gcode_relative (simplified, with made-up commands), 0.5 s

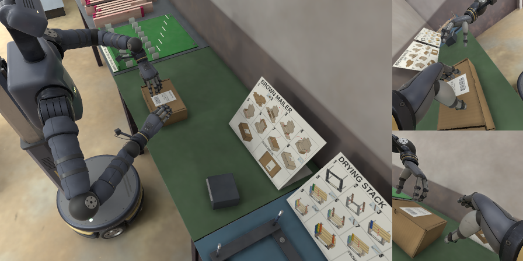R 442 -167 948, 65 53 -54, 53 20 83, 96, tips 15 -9 124, 21 103 125, 3 103 126, -12 102 122, -27 99 105. L 453 47 933, 3 -14 -99, -19 97 -14, 77, tips 8 0 125, 28 -92 128, 1 -92 129, -13 -91 126, -31 -90 109. Base. Camera 261 -1010 1933, 24 57 -79, 92 -39 0

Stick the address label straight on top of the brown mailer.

T1 G91 G1 X5.5 Y-33.5 Z0.8 A-4.3 B3.4 C-12.1 S96.0
T2 G91 G1 X-23.3 Y92.1 Z21.7 A0.0 B0.0 C0.0 S96.0
T2 M100 (thumb) 4.4 -0.1 1.7
T2 M100 (index) -3.6 -3.5 -1.3
T2 M100 (middle) 1.6 -3.6 -1.6
T2 M100 (ring) 0.2 -7.2 -1.7
T2 M100 (little) 1.2 -3.9 -2.5
